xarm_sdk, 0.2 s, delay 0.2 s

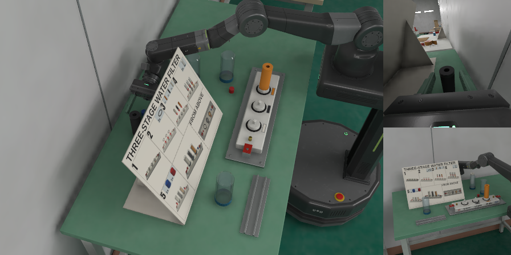R 779 485 101, 5 97 -24, 100 -6 -1, 59. Base. Camera 304 1333 1248, 19 -58 -79, -96 -29 -1
arm.set_servo_cartesian([778.5, 484.8, 101.3, -178.5, -75.9, 85.2])
arm.set_gripper_position(453)
base.move(0.0, 0.0, 0.0)

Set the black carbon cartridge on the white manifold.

arm.set_servo_cartesian([780.1, 505.4, 85.8, -180.5, -75.8, 87.2])
base.move(0.1, 0.0, 0.0)
